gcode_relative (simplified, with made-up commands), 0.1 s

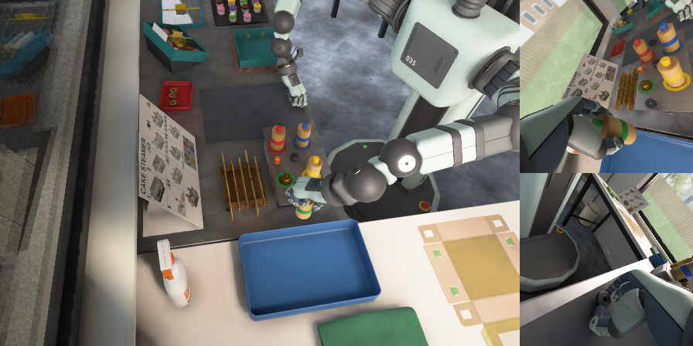R 324 -266 0, -1 0 -100, 0 100 0, 12, tips 14 22 90, 14 56 91, 6 37 62, -8 34 55. L 630 153 202, 0 0 -100, -47 88 0, 28, tips 13 -19 104, 19 -60 105, 5 -59 105, -9 -36 47. Base. Camera 968 436 929, -33 -46 -82, -84 54 4

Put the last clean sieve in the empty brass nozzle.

T1 G91 G1 X0.5 Y0.7 Z6.9 A0.0 B0.0 C0.0 S0.0
T1 M100 (thumb) 0.0 3.0 -1.1
T1 M100 (index) 1.0 -2.0 -1.0
T1 M100 (middle) 0.0 0.0 -2.0
T1 M100 (ring) 0.2 -0.1 -2.8
T2 G91 G1 X0.4 Y-0.2 Z-0.3 A0.0 B0.0 C0.0 S13.7
